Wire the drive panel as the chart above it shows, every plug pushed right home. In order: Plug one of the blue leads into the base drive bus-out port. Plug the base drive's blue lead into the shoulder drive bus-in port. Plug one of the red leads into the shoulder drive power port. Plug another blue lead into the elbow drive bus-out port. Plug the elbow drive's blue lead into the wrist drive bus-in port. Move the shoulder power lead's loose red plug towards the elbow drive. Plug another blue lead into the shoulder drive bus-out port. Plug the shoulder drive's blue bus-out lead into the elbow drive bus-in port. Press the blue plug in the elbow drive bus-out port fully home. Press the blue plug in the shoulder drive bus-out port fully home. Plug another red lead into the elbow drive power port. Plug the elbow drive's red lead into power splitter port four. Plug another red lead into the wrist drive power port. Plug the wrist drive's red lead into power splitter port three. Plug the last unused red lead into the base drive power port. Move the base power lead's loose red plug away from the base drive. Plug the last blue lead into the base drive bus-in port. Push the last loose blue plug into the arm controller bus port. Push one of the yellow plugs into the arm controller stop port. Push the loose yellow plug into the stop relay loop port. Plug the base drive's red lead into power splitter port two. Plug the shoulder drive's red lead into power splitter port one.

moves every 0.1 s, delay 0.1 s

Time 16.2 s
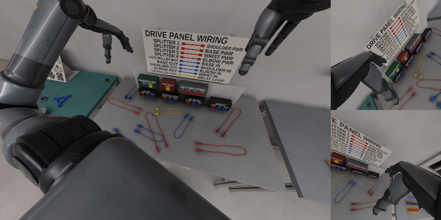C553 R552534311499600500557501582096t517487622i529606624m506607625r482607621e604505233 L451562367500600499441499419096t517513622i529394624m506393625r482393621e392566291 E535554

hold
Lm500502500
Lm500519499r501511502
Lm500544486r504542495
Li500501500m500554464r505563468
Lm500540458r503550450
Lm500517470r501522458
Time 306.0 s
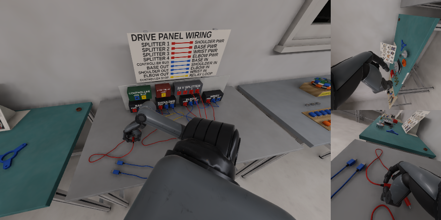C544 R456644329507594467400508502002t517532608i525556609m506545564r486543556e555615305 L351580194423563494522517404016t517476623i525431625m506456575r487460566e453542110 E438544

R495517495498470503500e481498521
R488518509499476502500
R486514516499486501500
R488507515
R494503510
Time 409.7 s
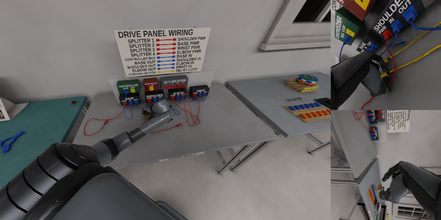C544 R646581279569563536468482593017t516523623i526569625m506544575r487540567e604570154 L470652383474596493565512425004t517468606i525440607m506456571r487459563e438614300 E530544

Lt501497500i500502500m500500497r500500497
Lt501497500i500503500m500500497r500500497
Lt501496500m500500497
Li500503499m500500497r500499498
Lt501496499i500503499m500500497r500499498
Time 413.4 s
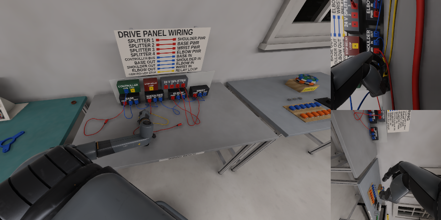C544 R646580279569563536468482593017t516523623i526569625m506544575r487540567e604570155 L457650379433561542461520410003t516467607i525441607m506456566r487459559e407602288 E530544

Lm500500497r500500497
Lr500500497
Lm500500497r500500497
Lm500500497r500500497
hold
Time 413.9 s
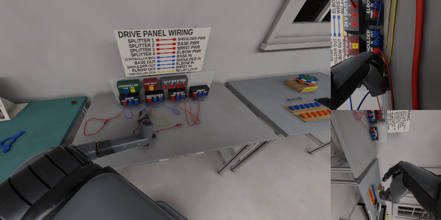C544 R646580279569563536468482593017t516523623i526569625m506544575r487540567e604570155 L457651379433562542461520410001t516466607i525441607m506456569r487459561e407602288 E530544

Lm500500497r500499497
Lt502493498i500505500
Lt502489495i499509497m500499498
L497505501t503485493i499512495r500499500
L497502501r500499500e499497503
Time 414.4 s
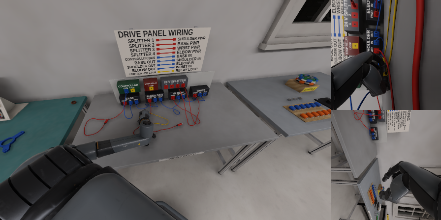C544 R646580279569563536468482593017t516523623i526569625m506544575r487540567e604570155 L457650379433562542461520410001t516466607i525441607m506456565r487458557e407602288 E530544

L497497501499501501500
L497489501497510502500i499513493m500500499
L498479500494520504500
L498476498493528506500t504488494i499512493r500500499
L498479498492533508500t505487493i499513492e468434502
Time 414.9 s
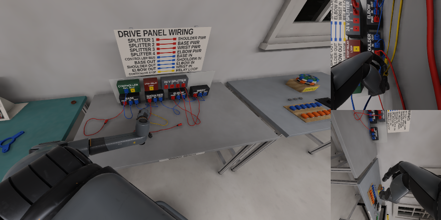C544 R646580279569563536468482593017t516523623i526569625m506544575r487540567e604570154 L456646379438562548448514416000t515464607i525441609m506455564r486457557e401594287 E530544

L497482500492535509500e475427504
L496481503493535510500e484426504
L494476507495530509500e493433504
L491470512497524507500
L486465522498514504500
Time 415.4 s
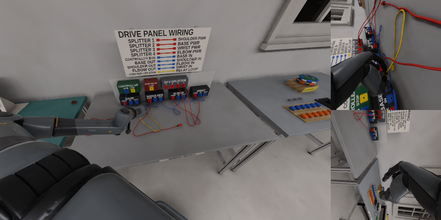C544 R646581279569563536468482593017t516523623i526569625m506544575r487540567e604570154 L454635381464561571409493460000t515464606i525441609m506455563r486457556e390558289 E530544

L483463530
L483467535t505489495i499512493
L485475535t504494497i499508495
L489485532t504495498i499506496
L492493525t504495498
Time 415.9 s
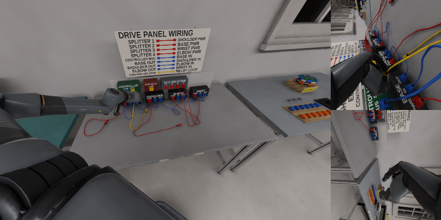C544 R646581279569563536468482593017t516523623i526569625m506544575r487540567e604570154 L446618397471561573405489472000t515464607i525441609m506455563r486457556e392543292 E530544

L496497514
Lt503493497
L499500500i499507496
hold
Lt502492497
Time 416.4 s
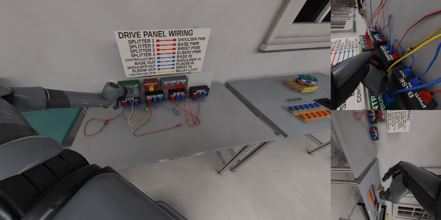C544 R646581279569563536468482593017t516523623i526569625m506544575r487540567e604570154 L444616404471561573405489471001t517465607i525441608m506455563r486457556e394543295 E530544

L500501501i499508496
L498501504499499500500t502492496
L495499507498498499500i499508495
L496498505498498500500t503490496i499510495
L498499502499499500500
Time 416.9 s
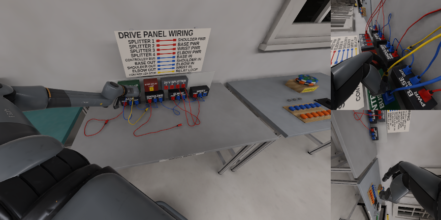C544 R646581279569563536468482593017t516523623i526569625m506544575r487540567e604570154 L443616405470562572405489470000t516465607i525441608m506455563r486457556e395542296 E530544

hold
Lt503489495i499510494
Li499511494
L501501501500499500500i499511493
L501501502500498500500
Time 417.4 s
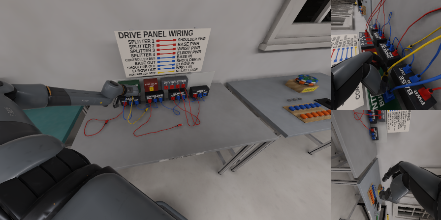C544 R646581279569563536468482593017t516523623i526569625m506544575r487540567e604570154 L443616406469563571405489469000t516465607i525442609m506455563r486457556e396541297 E530544

L500499506
L498499508
hold
L499500503t504487494i499512492
Lt504485493i499513491
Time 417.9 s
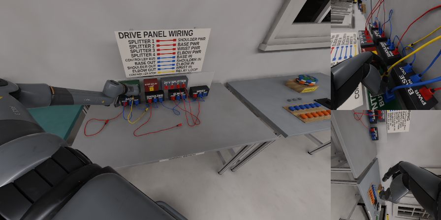C544 R646581279569563536468482593017t516523623i526569625m506544575r487540567e604570155 L443616408468563571406489468000t516465607i525442608m506455563r486457556e396542299 E530544

Li499514491
Lt505482491i499516489r500500501
L499499504t506473483i498524481m500500501
L498497507t507471481i498526479
L497497510i498526478
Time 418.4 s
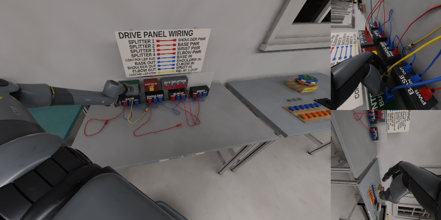C544 R646581279569563536468482593017t516523623i526569625m506544575r487540567e604570155 L442616408468563571406489468000t516465607i525442608m506455564r486457557e396542299 E530544

L497499511t509471481m500500499
L497500512r500500499
L497500512
L497501510
hold
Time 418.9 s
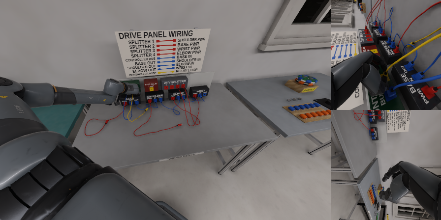C544 R646581280569563536468482593017t516523623i526569625m506544575r487540567e604570155 L442616411468563571406489468000t514464607i525442609m506455563r486457556e397543301 E530544

hold
hold
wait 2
Le499506499
L498500508e497509497
Le497511498
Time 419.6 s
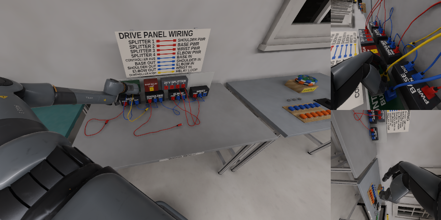C543 R646581280569563536468482593017t516523623i526569625m506544575r487540567e604570155 L442615411468563571406489468000t514464607i525442609m506455563r486457556e397543301 E530544

Lt509472482i498525480e495512496
L498500505t504485493i499513492
L499501501t500501500i500501500
L500501499i500499500
L500502498t500502500i500498500
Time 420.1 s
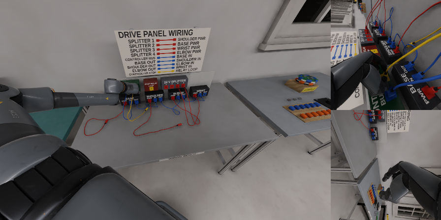C544 R646580279569563536468482593017t516523623i526569625m506544575r487540567e604570155 L442615410468563571406489468000t514465607i525442609m506455563r486457556e395546298 E530544

L500501496t500502500i500497500
L500500493t500503500i500497500
R499500501 L501495490t501504500i500497500
L502489487t501500500i500500499m500500502r500501502
L505488480t502505500i500495500m500500506r500501505e492494484
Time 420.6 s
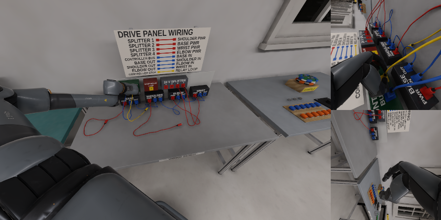C544 R646581279569563536468482593017t516523623i526569625m506544575r487540567e604570154 L442614407468563571406489468006t513469607i525438609m506455563r486457556e394545295 E530544

L509491472t503506501i501493501m500502507r500502506e487504478
L512493466i501494501m500501507r500502506e486511476
R501499499 L517494463m500500505r500501505e486518476
L521496463t501501500m500499504r500500504e489524479
L524497467e492523485
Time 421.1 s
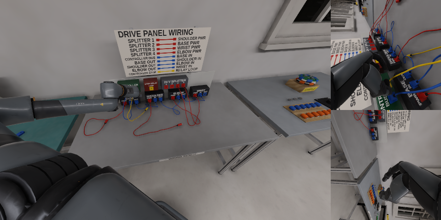C544 R646580279569563536468482593017t516523623i526569625m506544575r487540567e605570154 L448610392468563571406489468015t517475608i526432609m506457572r487460564e388548285 E530544

R500501500 L524499473e497513494
L522500478
L514501486
L506500494500500500500
hold
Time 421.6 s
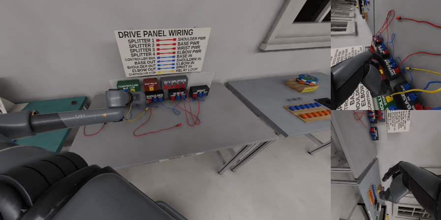C544 R646581279569563536468482593017t516523623i526569625m506544575r487540567e604570154 L459609378468563571406489468016t517476608i526431609m506456575r487460566e386555281 E530544

hold
hold
Lt500501501i500498502
Lt500507509i501490511
Lt500521515i502477515
Lt500530512i503470510
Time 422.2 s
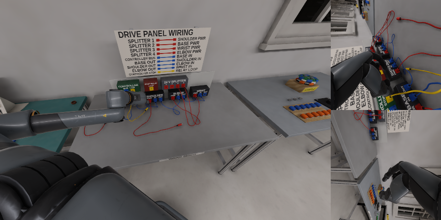C544 R646581279569563536468482593017t516523623i526569625m506544575r487540567e604570154 L459609378468563571406489468020t517478611i526427614m506456575r487460566e386555281 E530544

Lt500527505i502476502
hold
Lt500507499
Lt500503499
hold
Le499506500
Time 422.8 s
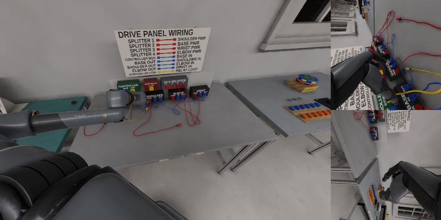C544 R646581279569563536468482593017t516523623i526569625m506544575r487540567e604570154 L459609378468563571406489468071t517512622i529395623m506456575r487460566e386555281 E530544

L499499501e499517496
Le499529493
Le501533493
L499500500e503536492
Le505538491
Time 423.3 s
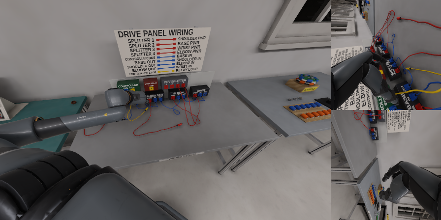C544 R646580279569563536468482593017t516523623i526569625m506544575r487540567e604570154 L459609378468563571406489468071t517513622i529395623m506456575r487460566e386565278 E530544

L499499500501499500500e508538492
L503503501496501502500t500489502i499509502e508524503
L511513503485506505500t500483502i498515502
L516521506475510509500t500484501i499515501e507461548
L514523508471511510500t500488500i499511500e515459554
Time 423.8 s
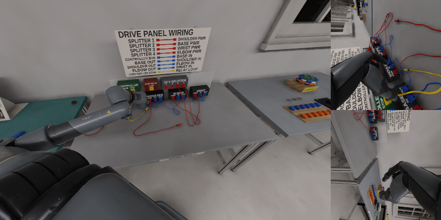C544 R647580279569563536468482593017t516523623i526569625m506544575r487540567e605570155 L461612378469569566405483473057t517503624i528404625m506456575r487460566e389576281 E530544

L509521509471510510500t500489500i499510500e522481548
L504521509472510511500t500486500i499511500e530508544
L502524509472511511500t500487500i499510500e536520542
L498528510477509508500t500491500i499511500e534522533
L493531511484506506500t500493500i499511500e526518521
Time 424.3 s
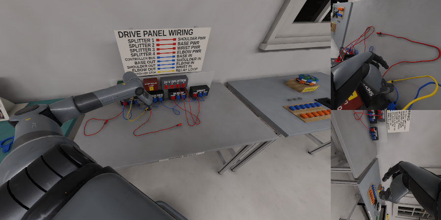C544 R646580279569563536468482593017t516523623i526569625m506544575r487540567e604570154 L465625381462587530410458507027t517482624i526422625m506456575r487460566e402571306 E530544

L490528509492503503500t500494500i499507500
L490520506498501501500t500498500i500504500
L493511503t500499499i499505499
Lt500499500i500501500
hold
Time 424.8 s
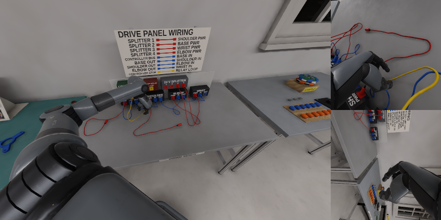C544 R647580279569563536468482593017t516523623i526569625m506544575r487540567e604570154 L461638385458589519413455520014t517475624i525434625m506456575r487460566e410577312 E530544

R500500500
L499501500t500498500i500504500
L491509496i500503499
L484518493t501486496i499514495m500500499r500500499
L487521494t500498500i500502500m500500501r500500501
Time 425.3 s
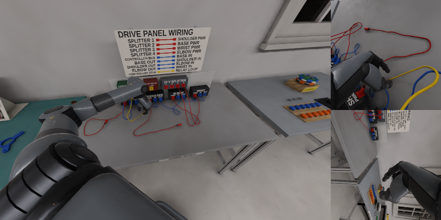C544 R646580279569563536468482593017t516523623i526569625m506544575r487540567e604570154 L459639384458589519413455519011t517473624i525436625m506456575r487460566e409577311 E530544

L494519497t500495499i500504499m500501500r500499500
L499512499t502484495i499515494m500500498r500500498
Lt500499500i500501500m500499500r500501500
Lt499506502i501491503m500500501r500500501
Lt499508502i501490503
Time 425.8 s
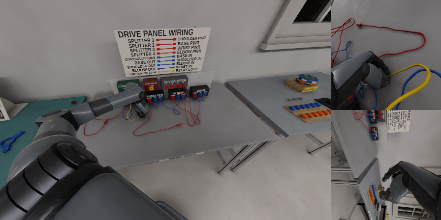C544 R646580279569563536468482593017t516523623i526569625m506544575r487540567e604570154 L456647383458589519413455519000t518463622i524446622m506456573r487460565e407579308 E530544

Lt500505502
Lt500498500i500499501
Lt500493500i500502501
L500502500i500503501
Lt500495500i500504500
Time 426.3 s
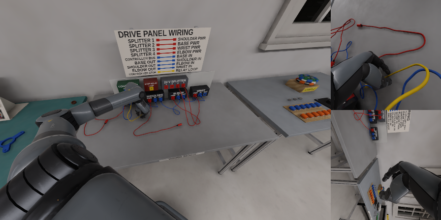C544 R646580279569563536468482593017t516523623i526569625m506544575r487540567e604570154 L456647383458589519413455519002t517467624i525442625m506456575r487459567e407579309 E530544

Lt500495500i500504500
Lt500495500i500504500
Lt500494500i500504500
Lt500496499i500503500
Lt500489497i499508497m500500499r500500499
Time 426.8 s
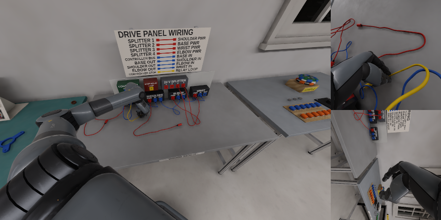C544 R646580279569563536468482593017t516523623i526569625m506544575r487540567e604570154 L456647383458589519413455519000t517463625i524446625m506456575r487459567e407579309 E530544

Lt501482494i499515494m500500497r500500497
L500499499t502478492i499518492
L500494490m500500497r500500497
L501487480m500500497r500500497
L504481472m500500497r500500497
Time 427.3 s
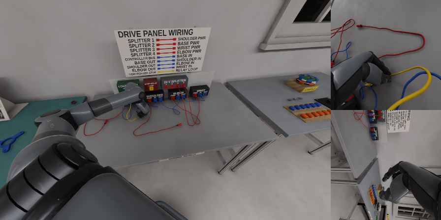C544 R646580279569563536468482593017t516523623i526569625m506544575r487540567e604570154 L456646381458589519413455519000t517462625i524447625m506456572r487459564e406578308 E530544

L507477470m500500497r500500497
L511473475m500500497r500500497
L514470483499501500500m500500497
L517468491499504500500m500500497r500499498
L520468495499507500500m500500497r500499498
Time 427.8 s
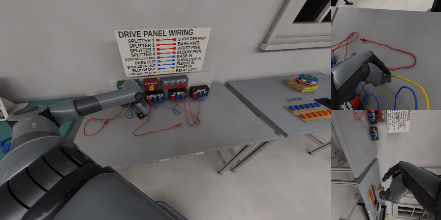C544 R646580279569563536468482593017t516523623i526569625m506544575r487540567e604570154 L460633368459589520413455520000t517462625i524447625m506456567r487459559e399569303 E530544

L523470498500509500500m500499498
L526474501500510500500r500499499
L531484505499511500500m500499499
L535493508499512500500
L538498510500512500500
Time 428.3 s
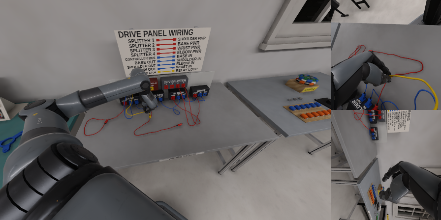C544 R646580279569563536468482593017t516523623i526569625m506544575r487540567e604570154 L474619368463589526417455534000t517462625i524448625m506455564r486458557e406569311 E530544

L537501509500510500500
L529510506501508500500
L519520502501505500500
L503527496
L489531491
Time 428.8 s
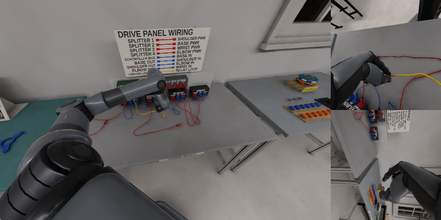C544 R646581279569563536468482593017t516523623i526569625m506544575r487540567e604570154 L491623372467589532425455548000t517462625i524448625m506455563r486458557e419577319 E530544

L482533488
L481532487
L481530486
L482527486
L484522489
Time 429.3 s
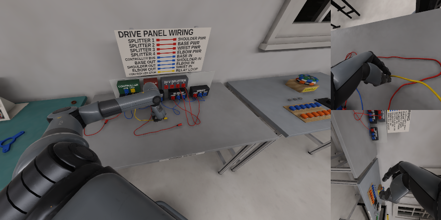C544 R646580279569563536468482593017t516523623i526569625m506544575r487540567e604570154 L483640366467589532425455548000t517462625i524448625m506455563r486458557e412580312 E530544

L488516492
L494509495
hold
hold
hold
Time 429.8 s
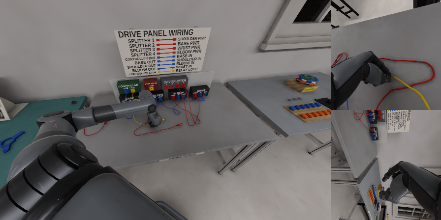C544 R646580279569563536468482593017t516523623i526569625m506544575r487540567e604570154 L478647362467589533425455548000t517462625i524448625m506455563r486458557e407580308 E530544

Lt502481493i499517493
Lt501489496i499509496m500501503r500501503
Lt500501498i500496499m500502507r500502506
Lt500507499i501489500m500500506r500501507
Lt500509499i501489499m500501507r500500506
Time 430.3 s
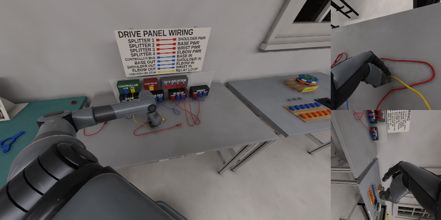C544 R646580279569563536468482593017t516523623i526569625m506544575r487540567e604570154 L478647362467589532425455548000t516463624i524446625m506457568r487459561e407580308 E530544

Lt500509500i501489500m500500506r500500504
Lt500503500i501490501
Li501491502r500501501
Lt500502500i501487502
L500500500i501487502
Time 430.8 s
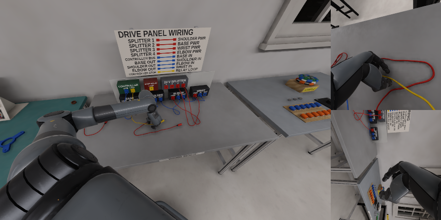C544 R646580279569563536468482593017t516523623i526569625m506544575r487540567e604570154 L478647362467589533425455548008t516471623i525439623m506456575r487460566e407580308 E530544

L501496500t500505500i501484502
L502485500i501485502
L505475502
L513469506500501500500i500501500
L520469509i499508500
